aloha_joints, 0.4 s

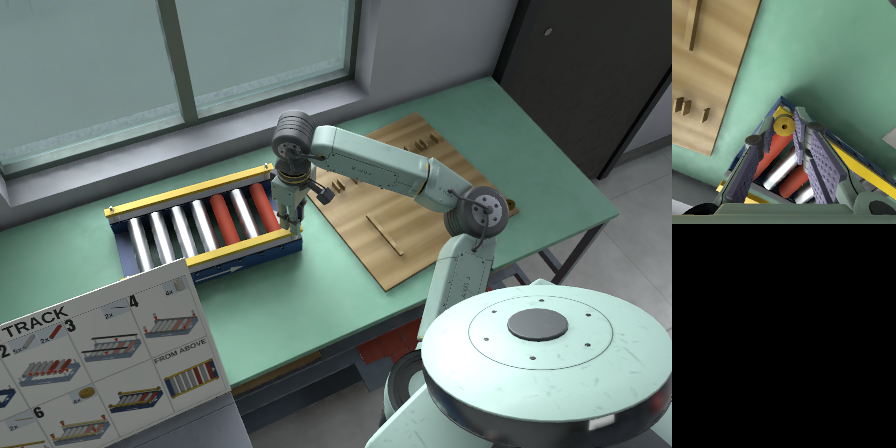R joints 67 110 -70 100 -66 105 -158, 674 -100 115, 0 0 -100, -30 95 0, 24. Torso joints 606. Base. Camera 132 344 1083, 40 -42 -81, -67 -74 5
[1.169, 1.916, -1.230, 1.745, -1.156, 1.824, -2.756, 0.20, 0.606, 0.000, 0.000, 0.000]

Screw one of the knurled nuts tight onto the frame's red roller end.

[1.181, 1.934, -1.263, 1.758, -1.141, 1.786, -2.614, 0.11, 0.606, 0.000, 0.000, 0.000]
